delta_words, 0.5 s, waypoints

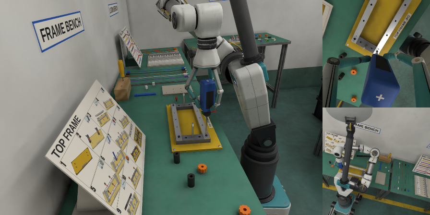R 131 361 692, 0 100 0, 100 0 3, 39, tips 0 -21 197, 25 12 199, -24 17 198. Base. Camera 510, -3 46 89, 100 7 0

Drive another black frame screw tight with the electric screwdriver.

R up 1 away 1 tipaway 0 close 15t499503499i472497492m526489492 B500500500
